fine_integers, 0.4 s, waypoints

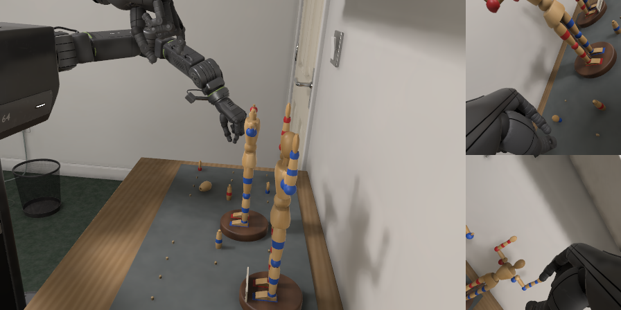R 539 -168 456, 38 -18 -91, 91 25 33, 18, tips 13 18 105, 13 61 105, 5 36 62, -9 34 55, -18 33 50. L 561 286 161, 7 14 -99, -91 41 0, 0, tips 13 -30 105, 13 -48 105, 5 -37 62, -8 -34 55, -18 -33 50. Base. Camera 769 -742 538, -18 91 -38, 97 22 6
53882,-16832,45579,17021,21236,1394,1793,1263,1800,10466,1285,6076,10544,539,3629,6224,-852,3396,5535,-1790,3283,4990,56080,28628,16148,-16375,25203,1279,0,1270,-3040,10467,1346,-4757,10502,482,-3651,6246,-790,-3390,5501,-1798,-3275,4979,0,0,0

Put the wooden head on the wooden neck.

53881,-16799,45583,17021,21235,1394,1821,1278,1804,10468,1282,6083,10542,535,3627,6204,-855,3397,5534,-1727,3283,4930,53000,26394,10745,-18394,28376,-2836,3151,1268,-884,10424,1293,-6970,10505,479,-3647,6250,-789,-3390,5512,-1786,-3276,4986,5,0,-4
